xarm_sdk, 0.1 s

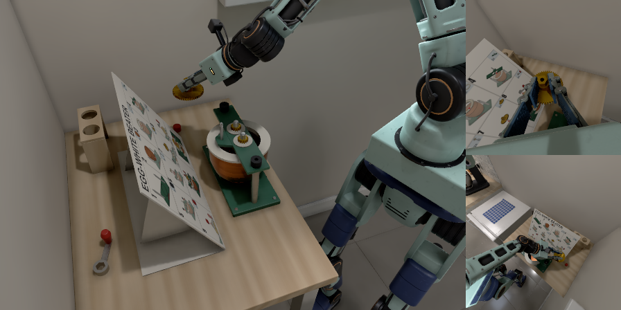R 316 -521 222, 19 -74 -64, -97 -25 1, 23. Base. Camera 774 192 758, -47 -55 -69, -76 65 0
arm.set_servo_cartesian([315.9, -520.6, 221.6, 179.3, -50.1, -74.9])
arm.set_gripper_position(141)
base.move(0.0, 0.0, 0.0)

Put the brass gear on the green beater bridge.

arm.set_servo_cartesian([322.6, -468.4, 239.1, 179.4, -50.1, -83.0])
arm.set_gripper_position(0)
